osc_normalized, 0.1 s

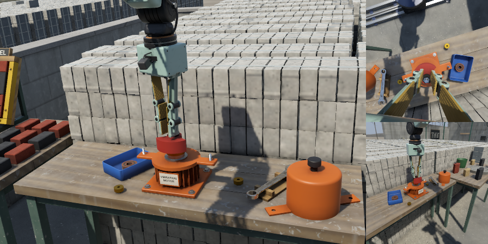R 996 -54 989, 1 0 -100, 42 91 0, 26. Camera -12 -505 1402, 87 35 -34, 35 -93 -7

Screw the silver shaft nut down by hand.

[0.050, -0.028, 0.001, 0.000, 0.000, -0.001, 0.71]
